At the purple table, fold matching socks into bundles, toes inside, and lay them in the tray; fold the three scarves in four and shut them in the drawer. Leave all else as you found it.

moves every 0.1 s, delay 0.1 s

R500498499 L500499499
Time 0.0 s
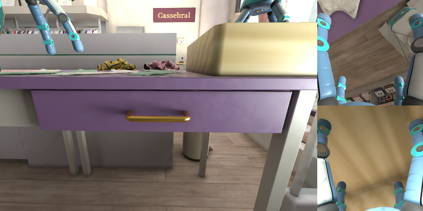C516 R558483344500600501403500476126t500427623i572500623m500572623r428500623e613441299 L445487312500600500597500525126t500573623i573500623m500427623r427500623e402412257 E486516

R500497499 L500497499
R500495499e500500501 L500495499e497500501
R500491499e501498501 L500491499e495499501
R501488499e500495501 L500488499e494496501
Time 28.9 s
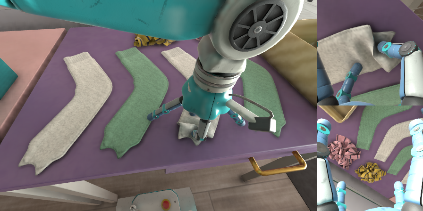C552 R570473346500600501401500486126t500427623i572500623m500572623r428500623e614450298 L518563291500600500494500400036t500523623i596500609m500473623r404500609e448493284 E492552

Lt500496501m500504501
Lt500496500m500504500
Lt500495500m500505500
Lt500495500m500505500
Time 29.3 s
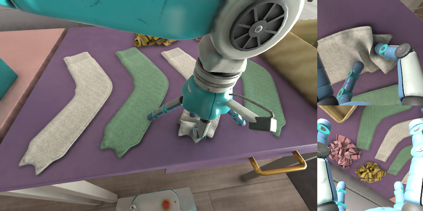C552 R570473346500600501401500486126t500427623i572500623m500572623r428500623e614450298 L518563291500600500494500400028t500518623i596500609m500477623r404500609e448493285 E492552

Lt500495500
Lt500495500m500504500
Lt500495500m500504500
Lt500496500m500504500
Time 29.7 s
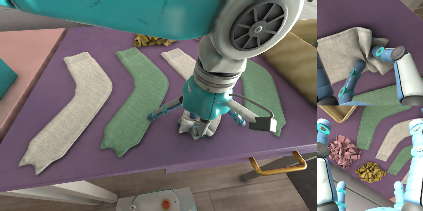C552 R570473346500600501401500486126t500427623i572500623m500572623r428500623e614450298 L518563291500600500494500400017t500512623i596500609m500482623r404500609e448493285 E492552

Lt500496500m500504500
Lt500496500m500504500
Lt500496500m500504500
Lt500496500m500504500
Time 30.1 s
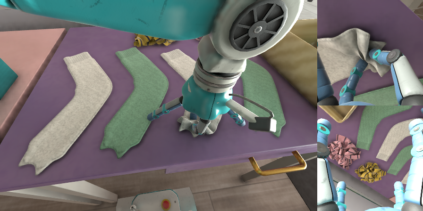C552 R570473346500600501401500486126t500427623i572500623m500572623r428500623e614450298 L518563291500600500494500400007t500507623i596500609m500486623r404500609e448493284 E492552

Lt500496500m500504500
Lt500495500m500505500
Lt500495497m500506497
Lt500485491i496500503m500520488r504500503
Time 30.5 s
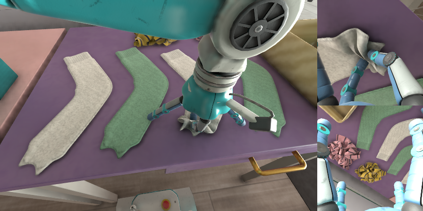C552 R570473346500600501401500486126t500427623i572500623m500572623r428500623e614450298 L518563291500600500494500400003t500504624i596500609m500487624r404500609e448493285 E492552

Lt500477483i495500504m500532477r505500504
Lt500475480i495500504m500534473r505500504
Li495500504r505500504
Li495500504r505500504
